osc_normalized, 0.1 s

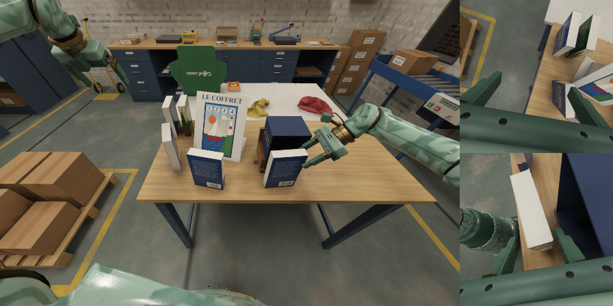R 553 -150 168, -15 63 -76, 98 22 -1, 60. L 557 535 371, 37 11 -92, 30 -95 0, 110. Base. Head 13 46. Camera 124 18 582, 68 15 -72, 22 -98 0

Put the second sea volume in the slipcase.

[-0.013, 0.035, -0.040, 0.000, 0.000, 0.000, -0.09, 0.000, 0.000, 0.000, 0.000, 0.000, 0.000, -1.00, 0.000, 0.000, 0.000, 0.000, 0.000]
